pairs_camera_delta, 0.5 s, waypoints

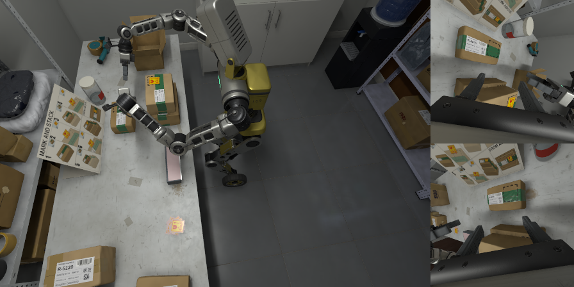R -478 -363 1173, -19 85 49, -29 -52 80, 84. L -442 -215 1079, -39 -23 89, -7 -96 -28, 72. Base. Camera 1138, 3 -47 -88

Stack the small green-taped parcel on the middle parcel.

R: position x=-61 y=+33 z=+54 rotation rx=-0.2 ry=-3.1 rz=+1.9 grip=+8 | L: position x=-63 y=+76 z=+45 rotation rx=-9.2 ry=-1.9 rz=+9.2 grip=+6 | base forward=+0 left=+0 turn_left=+0.0
